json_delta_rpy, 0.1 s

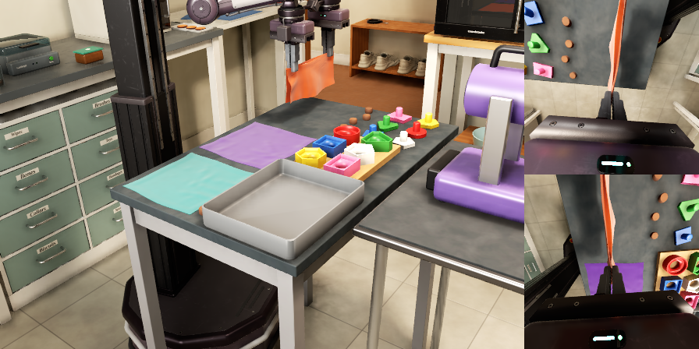R 299 109 165, 0 0 -100, 96 -26 0, 3. L 347 276 166, 0 0 -100, -96 26 0, 3. Base. Camera 794 -1237 570, -36 82 -45, 92 39 -5

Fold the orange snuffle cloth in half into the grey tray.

{"right": {"grip": 0.01}, "left": {"grip": 0.01}}
